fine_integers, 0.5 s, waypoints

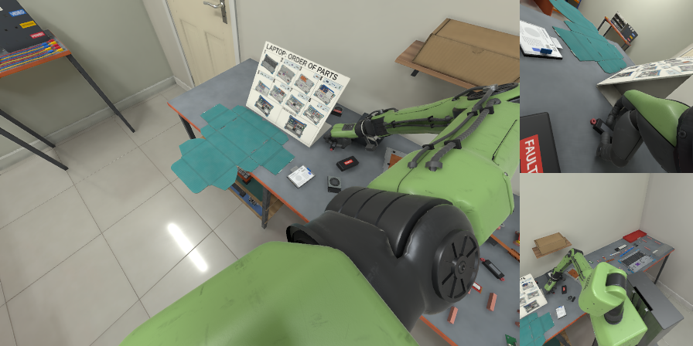R 369 -583 2, 10 -14 -98, 88 47 3, 6, tips 18 31 106, 18 61 108, 6 44 70, -10 40 61. Base. Camera 107 -36 611, 44 -27 -86, -53 -85 0
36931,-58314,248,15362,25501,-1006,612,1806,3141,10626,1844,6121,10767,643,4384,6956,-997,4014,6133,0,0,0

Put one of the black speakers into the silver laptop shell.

36999,-58412,2099,15365,25508,-1015,0,1818,3439,10439,1908,5674,10569,644,4387,6476,-997,4114,5833,4,0,-2
